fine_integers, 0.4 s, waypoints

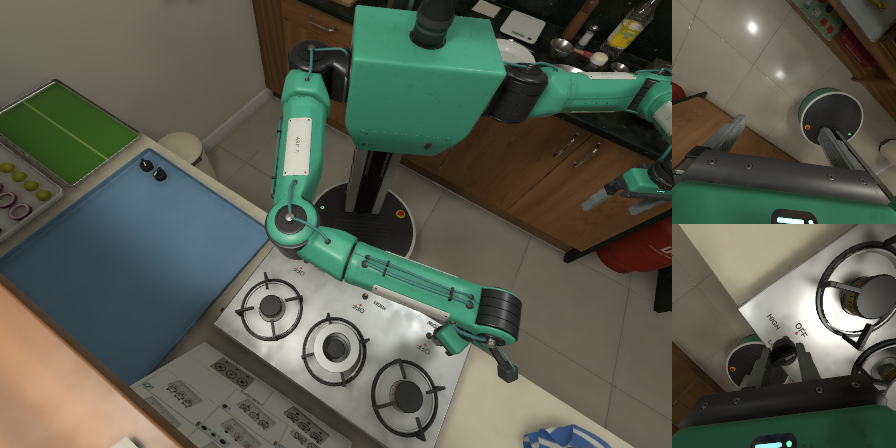R 617 98 139, 1 -1 -100, 64 -77 1, 35. L 312 505 245, 0 0 -100, 0 -100 0, 110. Base. Camera 727 -186 833, -46 4 -89, -6 100 7
61733,9754,13863,29414,10673,43,3497,31218,50467,24485,-31411,-3,31,11000,0,0,0

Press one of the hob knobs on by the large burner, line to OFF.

61452,9255,11569,29518,10219,22,137,31238,50416,24499,-31405,-5,15,11000,72,44,-4
